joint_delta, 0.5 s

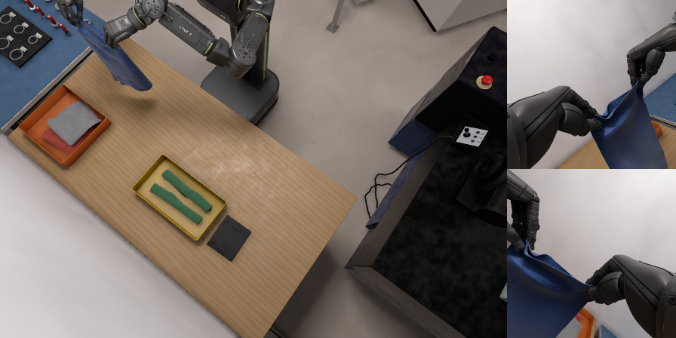R joints 146 44 -121 99 87 -42 54, 590 -146 1242, 43 22 -88, 87 16 47, 0, tips 13 35 105, 18 42 105, 3 41 106, -11 38 103, -23 40 92. L joints 103 27 -64 97 61 -69 63, 571 -16 1242, 36 -43 -83, -86 19 -47, 0, tips 14 -34 105, 19 -45 106, 3 -39 106, -10 -38 102, -24 -40 92. Torso joints 653. Base. Camera 821 771 2095, -22 -18 -96, -62 78 0

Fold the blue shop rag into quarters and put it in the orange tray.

R502503500504500499500501t505539474i497478488m501487492r500500500l501500500 L502502501503501497500500t505461475i496525486m502512492l500499500 B620479459
